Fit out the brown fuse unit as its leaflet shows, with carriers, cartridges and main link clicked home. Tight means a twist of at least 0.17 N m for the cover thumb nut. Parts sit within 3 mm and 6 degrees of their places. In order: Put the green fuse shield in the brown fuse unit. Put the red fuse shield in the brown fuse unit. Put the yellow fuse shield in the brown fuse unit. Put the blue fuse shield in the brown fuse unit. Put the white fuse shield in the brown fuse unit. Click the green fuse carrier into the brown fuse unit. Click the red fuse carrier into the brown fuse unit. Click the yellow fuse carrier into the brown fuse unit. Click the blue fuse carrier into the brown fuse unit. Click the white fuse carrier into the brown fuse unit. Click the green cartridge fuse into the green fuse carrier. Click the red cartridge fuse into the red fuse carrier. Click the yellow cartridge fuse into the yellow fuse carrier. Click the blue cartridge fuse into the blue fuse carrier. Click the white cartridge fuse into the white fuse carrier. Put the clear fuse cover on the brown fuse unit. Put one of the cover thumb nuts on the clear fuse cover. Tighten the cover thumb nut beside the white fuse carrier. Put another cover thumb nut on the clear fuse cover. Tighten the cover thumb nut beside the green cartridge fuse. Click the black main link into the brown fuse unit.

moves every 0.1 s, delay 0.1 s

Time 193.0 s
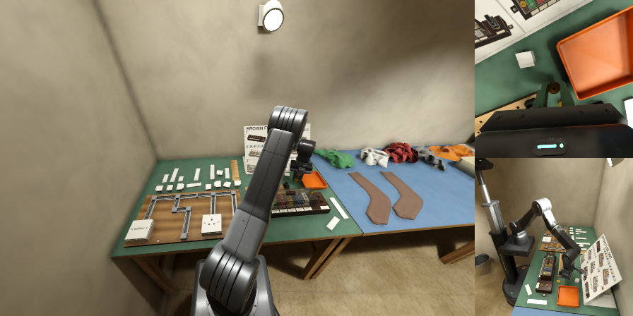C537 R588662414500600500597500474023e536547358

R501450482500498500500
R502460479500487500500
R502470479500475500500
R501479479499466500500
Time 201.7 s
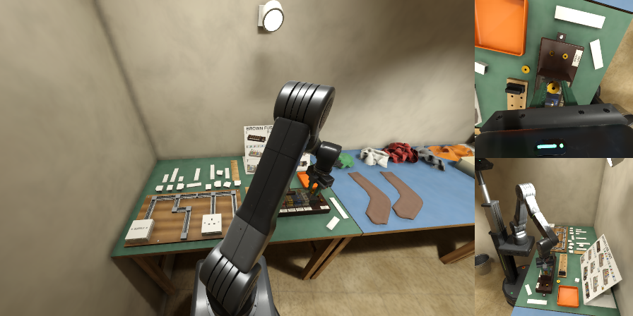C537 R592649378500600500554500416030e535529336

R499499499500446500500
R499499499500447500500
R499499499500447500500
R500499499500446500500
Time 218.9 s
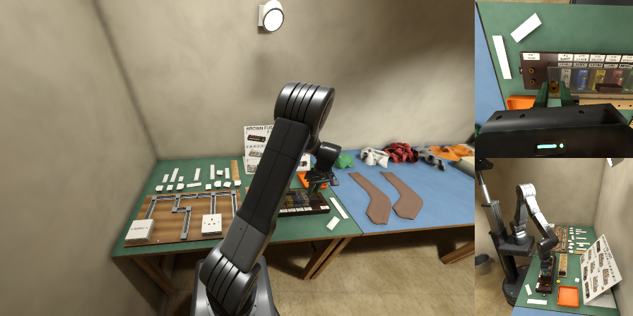C537 R592649378500600500400500501021e536530336

R499499498500532500500
R499499498500512500500
hold
hold
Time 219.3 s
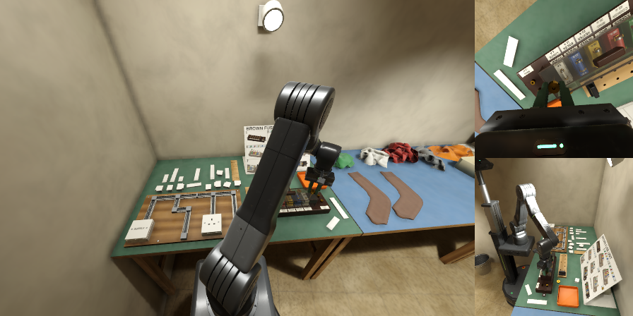C537 R592649378500600500408500539021e536530336

R499499498500492500510
R499499498500482500509
R499499498500466500500
R499499498500453500500
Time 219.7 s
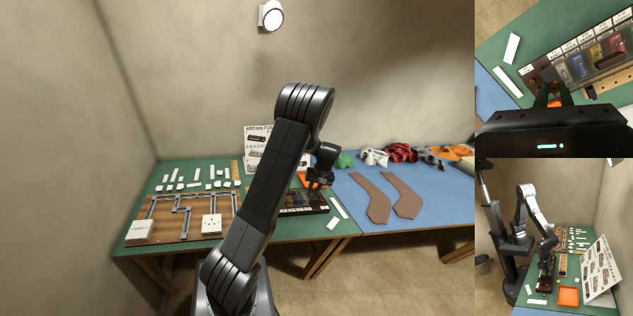C537 R592649378500600500403500523021e536530336

R499499498500447500500
R500499499501446500500
R500500499500446500500
R499499499500446500500
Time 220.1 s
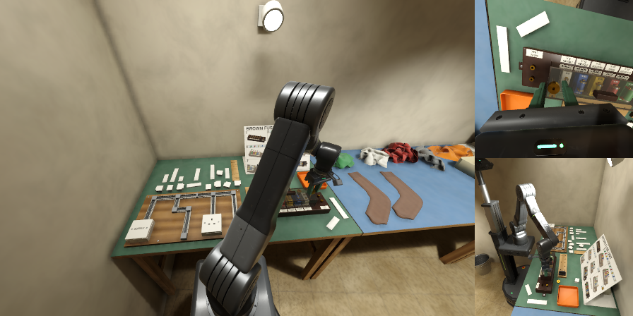C537 R592649378500600500414500449031e536530336

R498499500500447500500
R499499499500447500500
R499500499500446500500
R499499499500446500500
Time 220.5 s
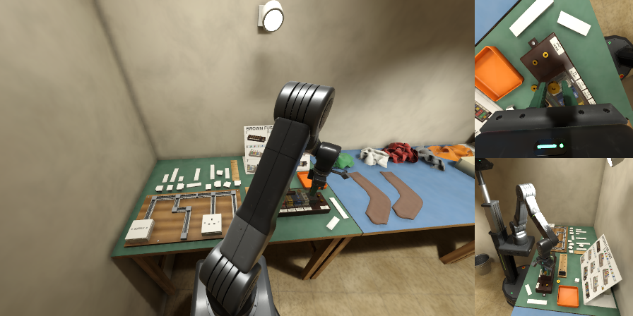C537 R592649378500600500476500403030e536530336

R499499499500447500500
R499499499500447500500
R499499499500447500500
R499499499500447500500
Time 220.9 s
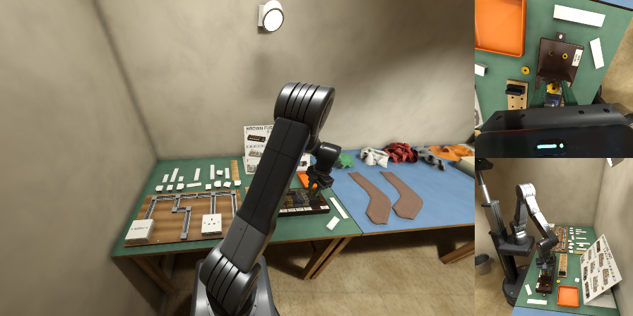C537 R592649378500600500552500415030e536529336

R499499499500446500500
R500499499500446500500
R500499500500447500500
R499500500500447500500
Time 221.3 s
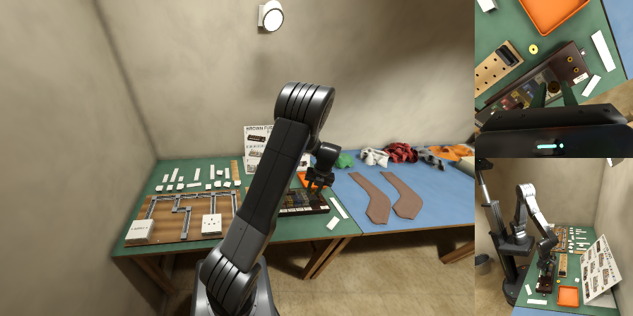C537 R592649378500600500597500477030e536530336

R499500499500447500500
R499499499500446500500
R499499499500446500500
R499499499501447500500
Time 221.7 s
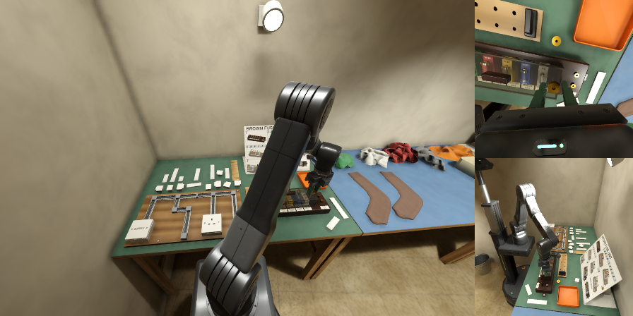C537 R592649378500600500585501553030e536530336

R499499499501447500500
R499499499500447500500
R499499499500446499500
R499499500500446500500
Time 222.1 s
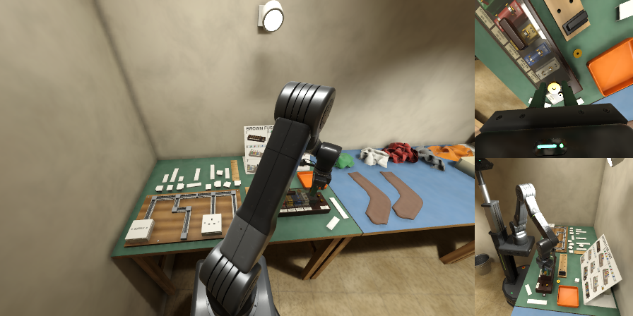C537 R592649378500600500523500597030e536530336

R499499499500447500500
R500499499500451500500
R500499499501468500500
hold
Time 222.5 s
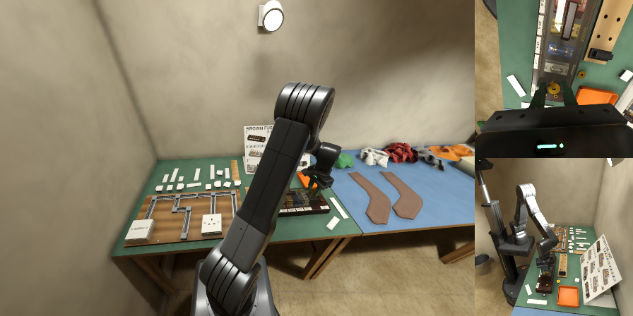C537 R592649378500600500452500588030e536530336

hold
R499499499500500500482
hold
hold
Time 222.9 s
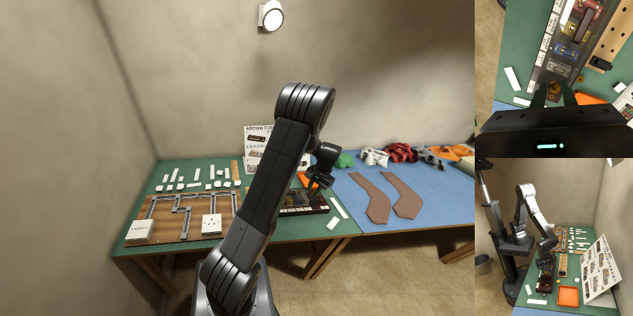C537 R592649378500600500448500585029e536530336

hold
hold
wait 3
R499499499500520500500
R499499499500540500500
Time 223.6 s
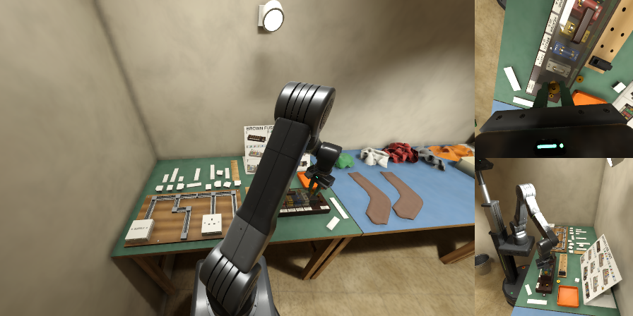C537 R592649378500600500450500587021e536530336

R499499499500548500500
R499499499500548500500
R499499499499548500500
R499499499499548500500
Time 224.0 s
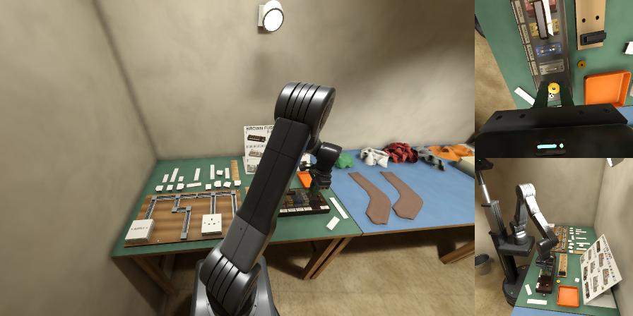C537 R592649378500600500518500598021e536530336

R499499499500548500500
R499499499500548500500
R499499499500548500500
R499499499500548500500
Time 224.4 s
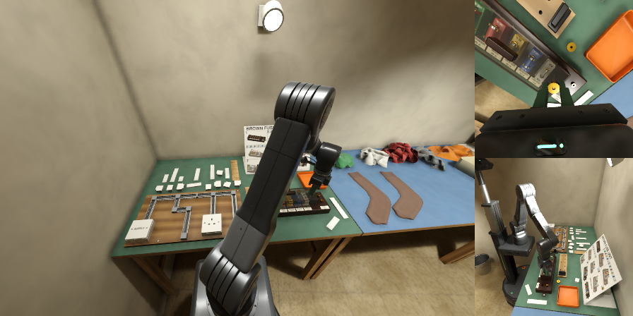C537 R592649378500600500577500563021e536530336

R499499499500548500500
R499499499500548500500
R499499499500548500500
R499499499500548500500
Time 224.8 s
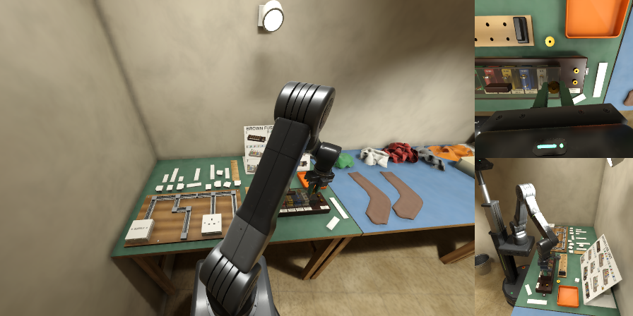C537 R592650378500600500600500498021e536530336

R499499499500548500500
R500499499500546500500
R500499499500535500500
R500499499500523500500
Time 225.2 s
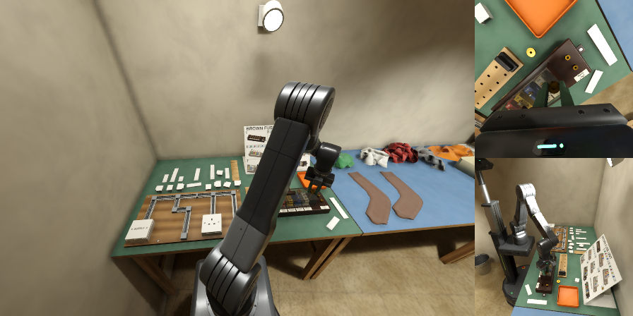C537 R592650378500600500576500436021e536530336

R500499499500517500500
R500499499500516500500
R500499499500516500500
R500499499500518500500
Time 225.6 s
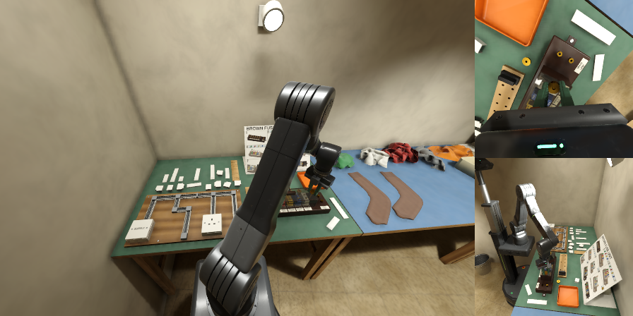C537 R592650378500600500557500418021e536530336

R500499499500528500500
R500499499500540500500
R500499499500547500500
R500499499500548500500
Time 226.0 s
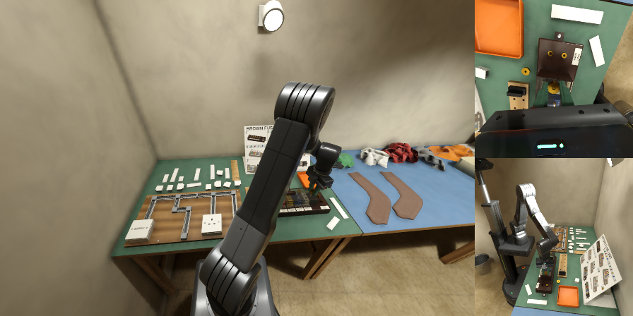C537 R592650378500600500513500401021e536530336

R500499499500548500500
R500499499500548500500
R500499499500548500500
R500499499500546500500
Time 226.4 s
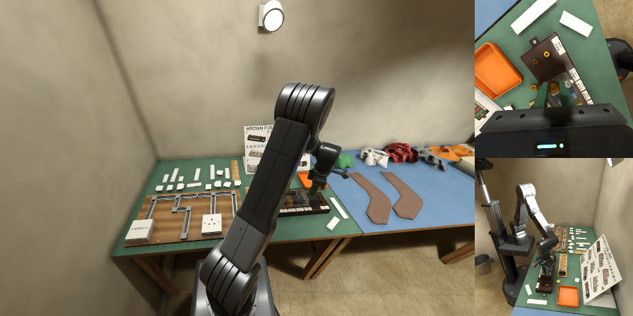C537 R592650378500600500446500416021e536530336

R499499499500488500500
hold
hold
hold
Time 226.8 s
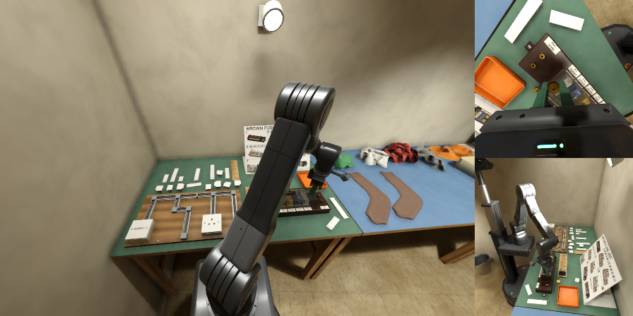C537 R592650378500600500447500415021e536530336

hold
R499499499500512500500
R499499499500522500500
R499499499500518500500
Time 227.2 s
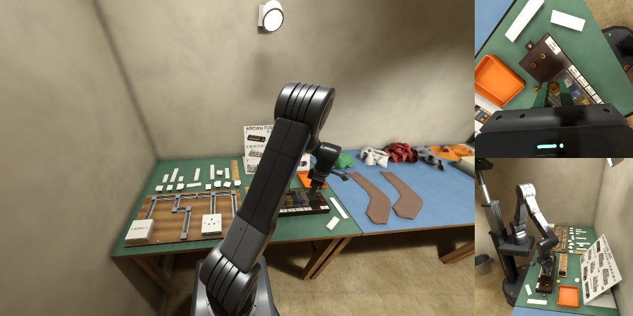C537 R592650378500600500439500421021e536530336

hold
hold
R499499499500510500500
R499499499500516500500
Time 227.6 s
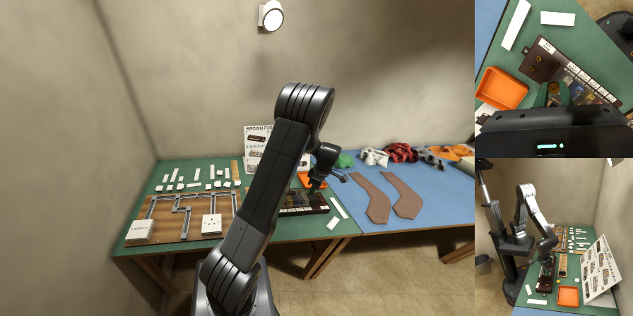C537 R592650378500600500431500428021e536530336

R499499499500513500500
hold
hold
R499499499500502500511
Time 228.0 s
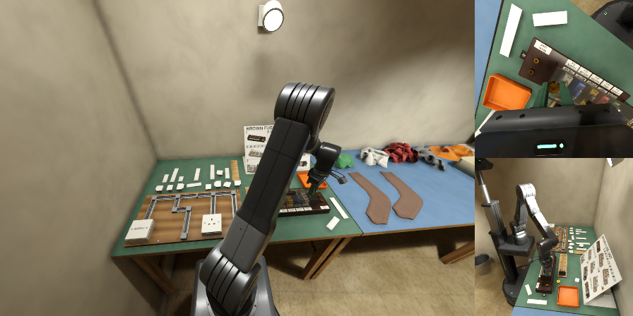C537 R592650378500600500422500438021e536530336

hold
hold
hold
hold
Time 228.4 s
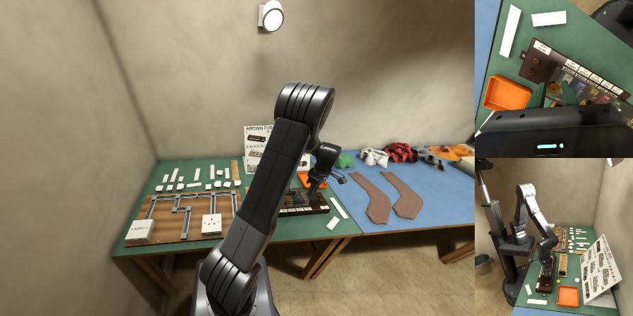C537 R592650378500600500421500439032e536530336

hold
R499490499
R499480500500500500504
R498475505501497500500
R497477509500492500500
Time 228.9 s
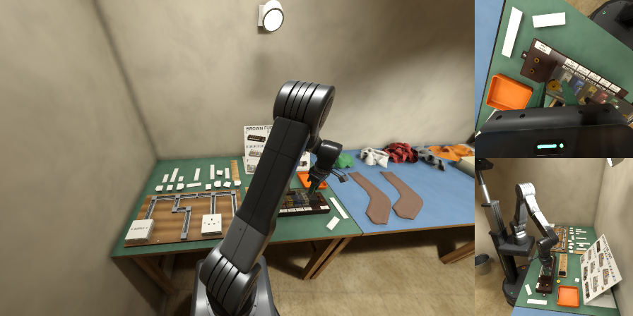C537 R591644378500600500421500439032e534527334

R497485509500484500500
R497494508500477500500
R497500509500470500500
R497503510500465500500
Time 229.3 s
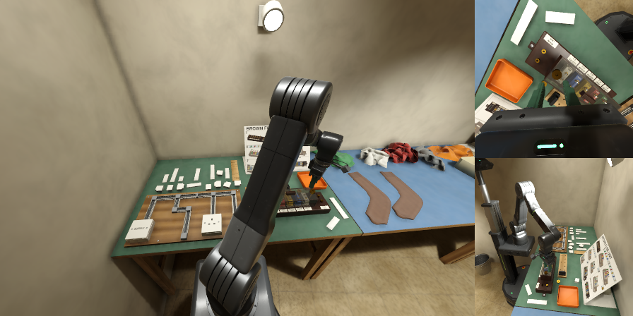C537 R591639382500600500440500420036e532527335

R497504511500462500500
R497505511501459500500
R496506511501457500500
R496506511500457500500
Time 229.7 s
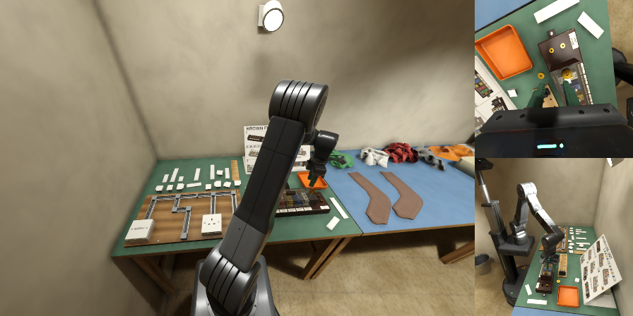C537 R590642387499600500494500400036e533529338

R497505511500457499500
R497506511501457499500
R496507510501458500500
R496507510500458500500
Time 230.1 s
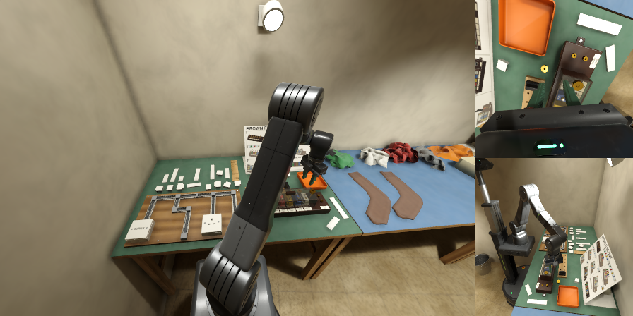C537 R589645392500600500555500416036e533532342

R497507510500457500500
R497509509500459500500
R497515508500469500500
R498521507500480500500
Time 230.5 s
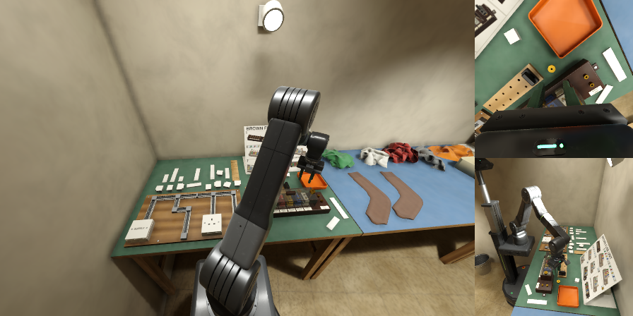C537 R588649397500600500592500462036e534535346

R498522504500490500500
R499518501
R499510499
R499504499
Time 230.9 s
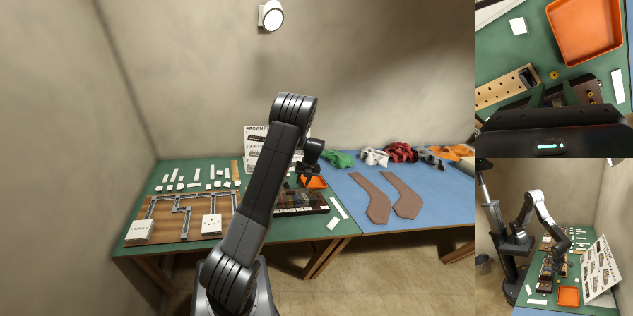C537 R587658399499600500597501474036e536539350

hold
hold
hold
R500507499
R500516499
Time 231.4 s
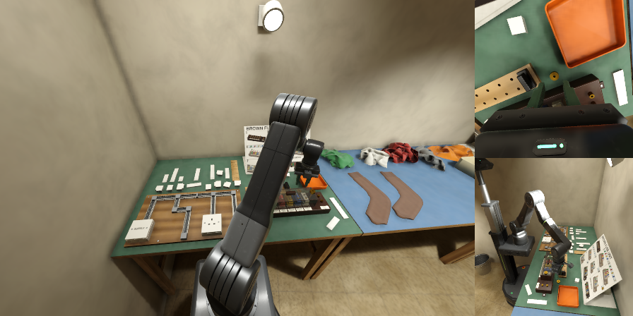C537 R587658399500600500597500474036e537540350

R500526500
R499529500501500499500
R499525499
R499515499
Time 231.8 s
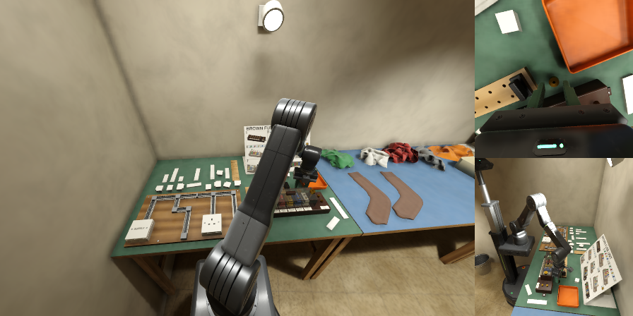C537 R587670399500600500597500474036e539546355

R500507499
R499503499
hold
hold
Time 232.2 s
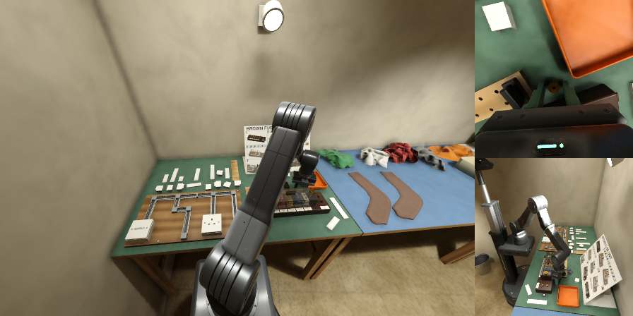C537 R587673399500600501597500474036e540547356

R500499500500500500477
hold
R499499499
hold
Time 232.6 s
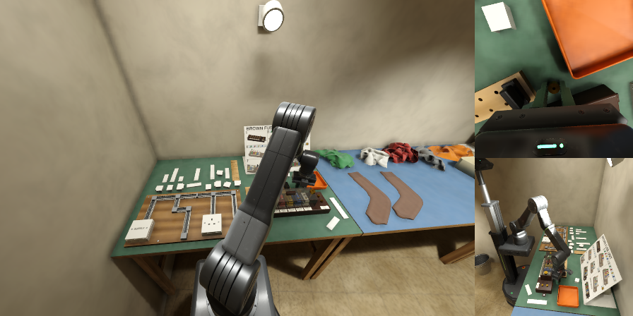C537 R588673399500600500597500474023e540547356

hold
hold
R499489499
R499477499
R497462498
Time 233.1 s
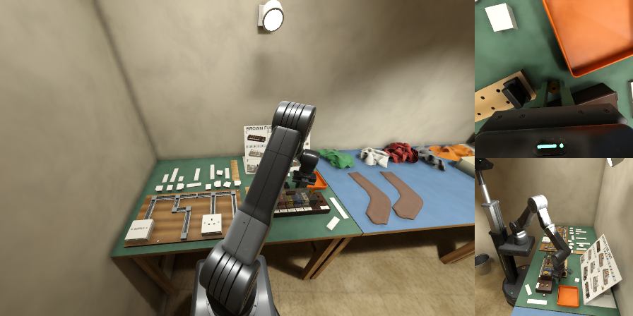C537 R587669399500600500597500474023e539545354

R494451496
R488445493
R483447491500498500500
R478455488499492500500
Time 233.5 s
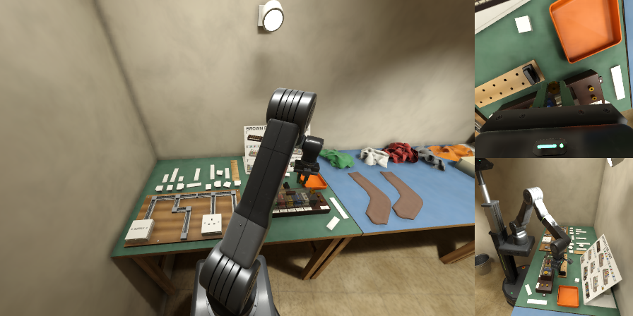C537 R583647397500600501597500475023e531532344

R475464486499484500500
R475474487500472500500
R477481488500462501500
R478486488500458501500
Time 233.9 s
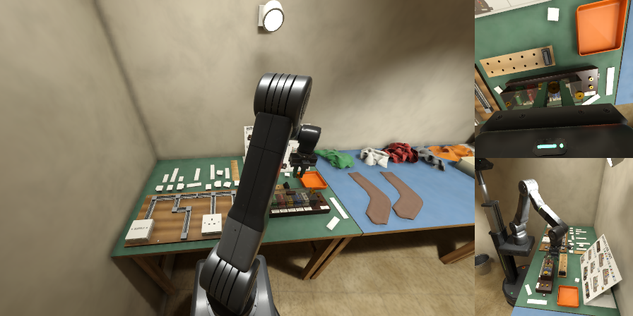C537 R573635392500600500599500513023e522524335

R476488487500458500500
R475491486500457500500
R475493486500457500500
R475494487500457500500
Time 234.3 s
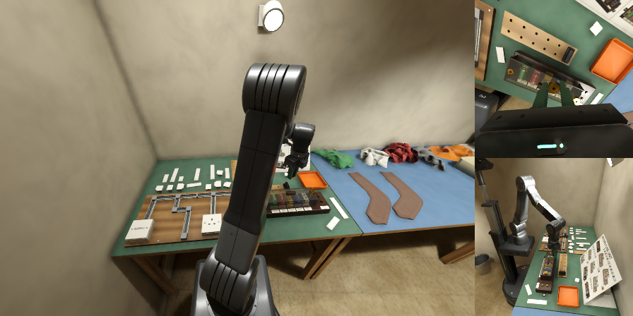C537 R563632386500600500572500569023e516519328

R475495486500458500500
R474497486500458500500
R474499486500457500500
R474500487500457500500
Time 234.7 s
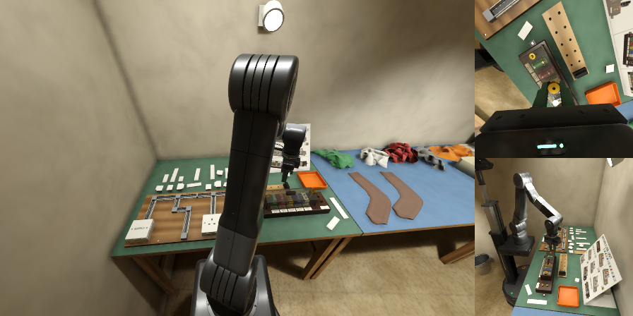C537 R552631381500600500517500599023e510515321

R475501486500458500500
R476503487500458500500
R477508488500461501500
R481518489500473501500
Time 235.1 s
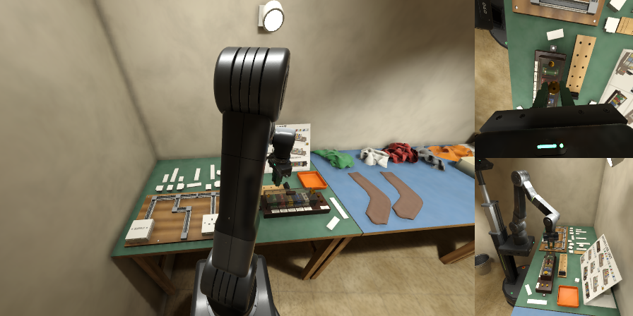C537 R542632376500600500457500590023e505513317

R485526492500486500500
R492526495500494500500
R497520498
R499511499
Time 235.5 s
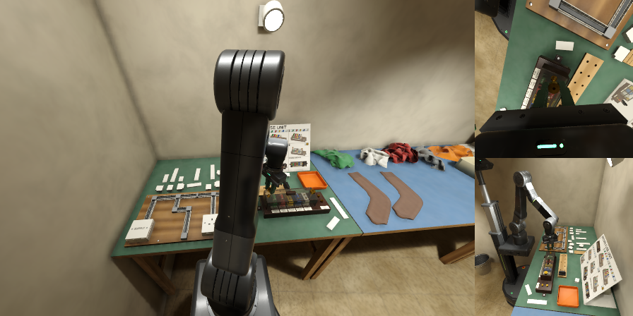C537 R538643374499600500445500584023e506515322

R499504499
R500500499
hold
hold
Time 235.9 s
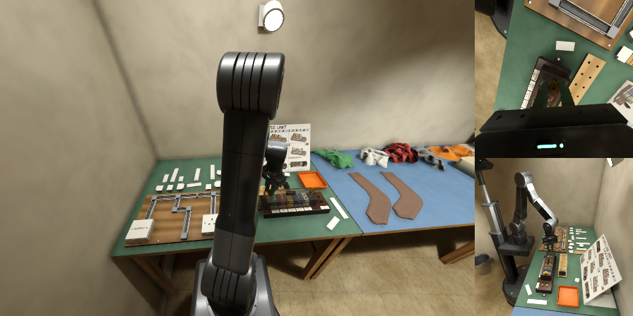C537 R538644374499600500446500584023e506515323

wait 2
R499503500
R499505500
R499506499
R499506499
